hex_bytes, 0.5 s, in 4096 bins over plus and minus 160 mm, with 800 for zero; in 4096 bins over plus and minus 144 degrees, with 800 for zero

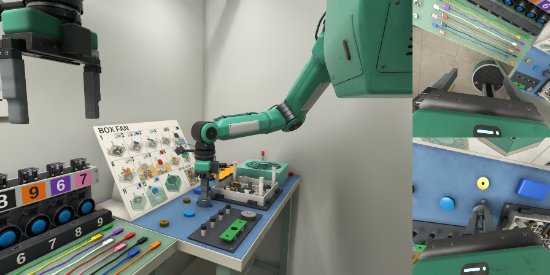R -2 298 807, 1 100 0, 16 0 99, 15. L -205 14 359, 0 100 0, 30 0 96, 110. Base. Camera 336, 0 13 99, 100 -1 0

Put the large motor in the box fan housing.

7B68475C7800800800FFF800800800800800800000800800800
